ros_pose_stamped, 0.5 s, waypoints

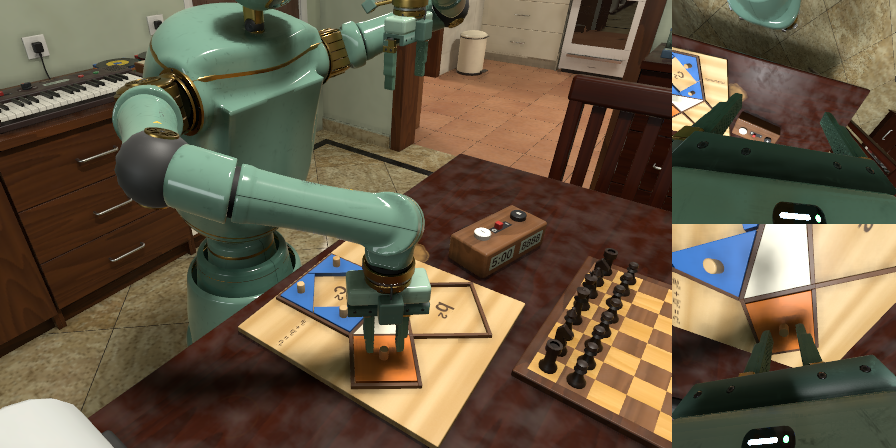R 607 -245 55, 0 0 -100, 77 64 0, 33. L 358 202 302, 0 0 -100, 0 100 0, 110. Base. Camera 869 -690 592, -52 66 -54, 79 61 -1
right_pose: {position: {x: 0.6073, y: -0.2451, z: 0.0555}, orientation: {x: 0.424, y: 0.906, z: 0.001, w: 0.002}}
right_gripper: {position: 0.0333}
left_pose: {position: {x: 0.3580, y: 0.2023, z: 0.3023}, orientation: {x: 0.001, y: -1.000, z: 0.001, w: 0.001}}
left_gripper: {position: 0.1100}
base: {forward: 0.0000, left: 0.0000, turn_left: 0.000}

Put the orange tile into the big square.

right_pose: {position: {x: 0.6081, y: -0.2451, z: 0.0414}, orientation: {x: 0.425, y: 0.905, z: 0.001, w: 0.002}}
left_pose: {position: {x: 0.3579, y: 0.2024, z: 0.3023}, orientation: {x: 0.001, y: -1.000, z: 0.001, w: 0.001}}
base: {forward: 0.0001, left: 0.0002, turn_left: 0.000}
